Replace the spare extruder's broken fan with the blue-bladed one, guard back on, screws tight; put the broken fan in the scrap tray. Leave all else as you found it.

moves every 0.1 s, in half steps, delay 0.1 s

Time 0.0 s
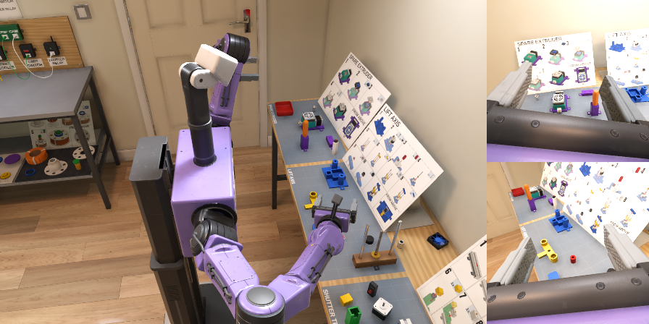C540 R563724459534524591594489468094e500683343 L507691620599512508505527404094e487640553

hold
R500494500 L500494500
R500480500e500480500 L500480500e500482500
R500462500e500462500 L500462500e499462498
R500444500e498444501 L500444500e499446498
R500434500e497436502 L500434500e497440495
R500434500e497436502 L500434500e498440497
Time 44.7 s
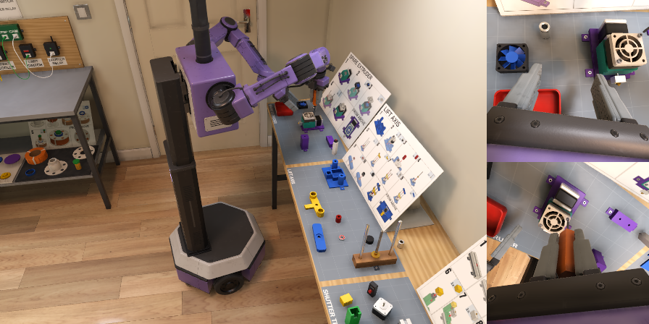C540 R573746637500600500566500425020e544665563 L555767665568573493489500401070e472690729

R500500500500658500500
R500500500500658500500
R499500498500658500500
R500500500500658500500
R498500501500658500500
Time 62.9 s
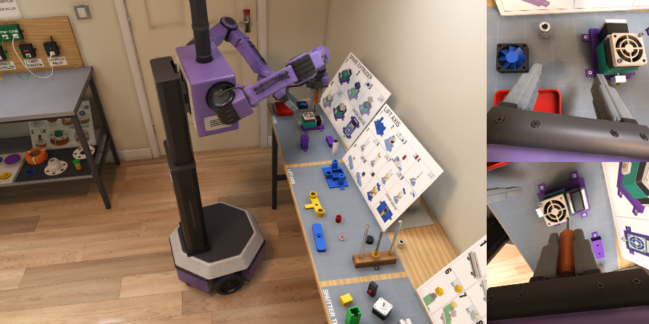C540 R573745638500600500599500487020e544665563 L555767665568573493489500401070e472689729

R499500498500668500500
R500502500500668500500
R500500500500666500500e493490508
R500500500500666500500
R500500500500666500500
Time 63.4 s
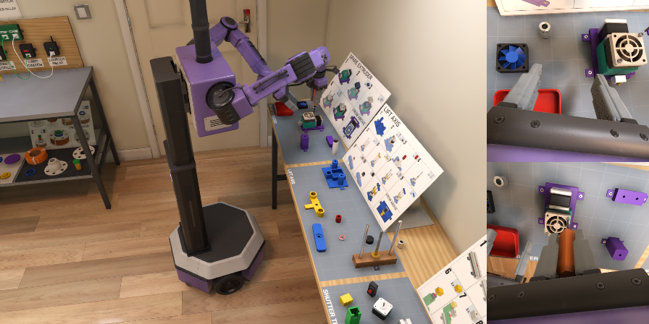C540 R573745638500600500532500405020e544664563 L555767665568573493489500401070e472689729

R498500501498666501500
R498502501498666501500
R500502500498668501500
R500500500500668500500e491486509
R500500500500668500500
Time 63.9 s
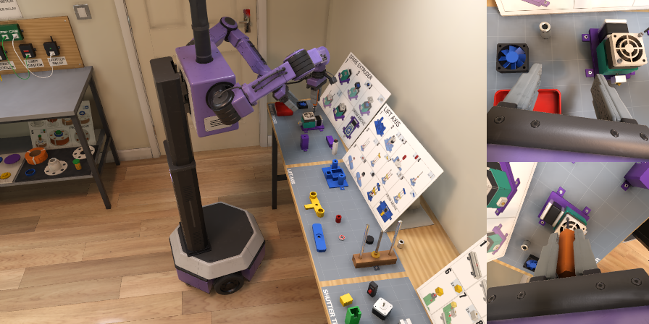C540 R573745638500600500429500430020e542662565 L555767665568573493489500401070e472690729

R499500498500658500500
R499500498500616500500
R500500500500570500500
hold
R500500500
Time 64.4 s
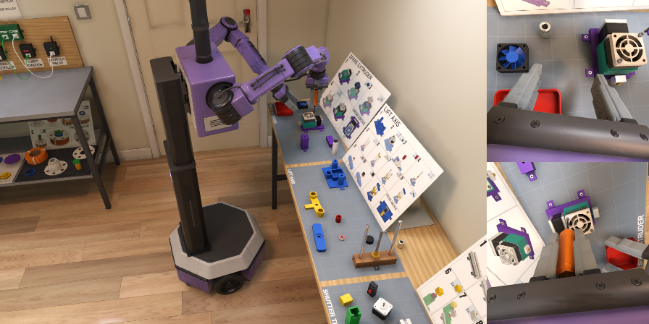C540 R573745638500600500400500505020e541660566 L555767665568573493489500401070e472690729

hold
hold
R500506500
R500510500500498500500
R500512500500488500500
R500508500500470500500
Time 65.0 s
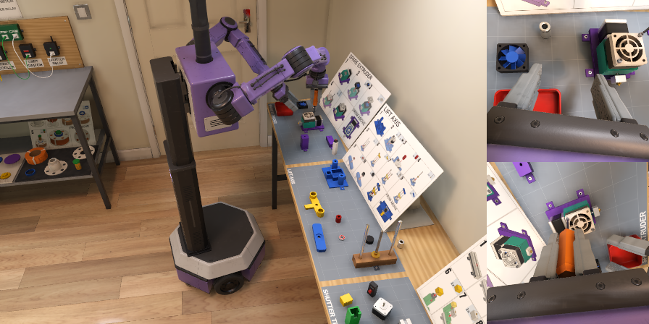C540 R573746638500600500400500508020e541660566 L555767665568573493489500401070e472690729

R500502500500430500500
R500502500500390500500
R500502500500358500500
R499502498500342500500e505508493
R499502498500336500500
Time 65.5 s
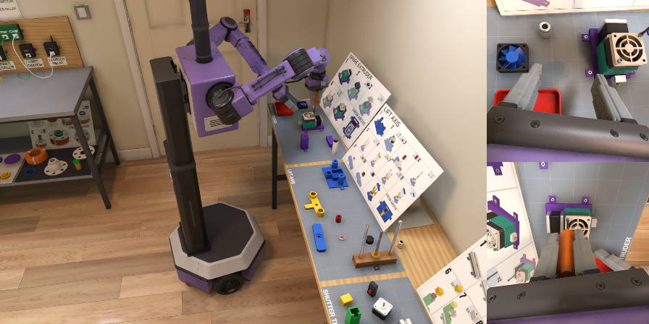C540 R573747638500600500408500460020e542662566 L555767665568573493489500401070e472690729

R499502498500334500500
R500502500500334500500
R500502500500334500500
R500502500500334500500
R502500499501332502500
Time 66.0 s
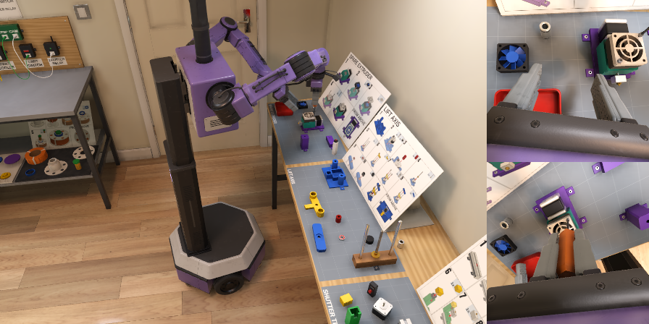C540 R573747638500600499494499400020e543664565 L555767665568573493489500401070e472690729

R502500499501332502500
R500502500501332502500e504506495
R500500500502334499500
R500500500502334499500
R500500500502334499500
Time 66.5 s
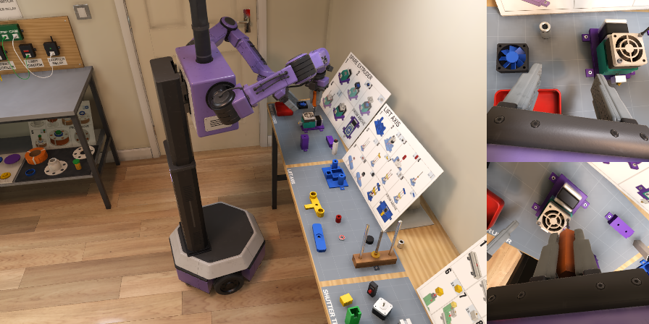C540 R573747638500600500587500451020e544665564 L555767665568573493489500401070e472689729

R500500500501334502500
R500500500501334502500
R500500500500332500500
R500500500500332500500
R500500500500332500500e500502500
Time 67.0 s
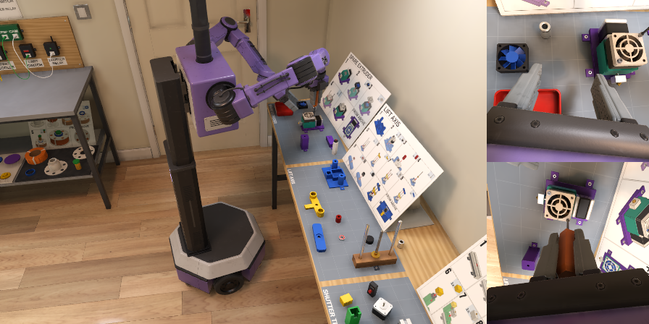C540 R573747637500600500583500556020e545667562 L555767665568573493489500401070e472689729

R500500500500334500500
R500500500500334500500
R500500500500334500500
R500500500500342500500
R500502500500382500500
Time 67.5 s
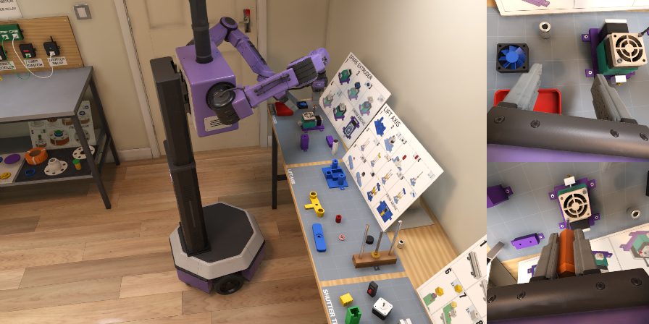C540 R573747638500600500487500599020e545667562 L555767665568573493489500401070e472690729

R500502500500430500500
hold
hold
hold
hold
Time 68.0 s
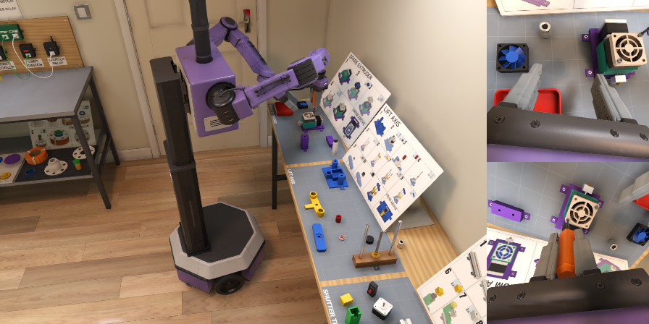C540 R573747638500600500439500579020e546668562 L555767665568573493489500401070e472690729

R500490500500512500500
R500482500500530500500
R500480500500572500500
R500480500500612500500e495484503
R497492499500644500500e496488505
